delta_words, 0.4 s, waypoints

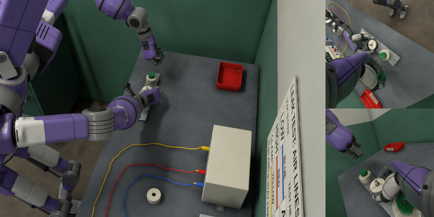R -65 1104 1009, -23 65 72, 95 0 30, 44, tips 15 17 124, 24 76 125, 6 76 125, -10 40 64. L -11 1011 1145, 59 70 42, 13 -59 80, 21, tips 15 -28 124, 24 -64 125, 6 -64 125, -10 -43 56. Base. Camera 1937, 0 77 64, 100 0 0

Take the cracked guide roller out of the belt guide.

R up 21 close 15t502522495i499488498m500489497r500500495 L right 0 close 15t503473490i497515495m500512495r500500500 B500500500
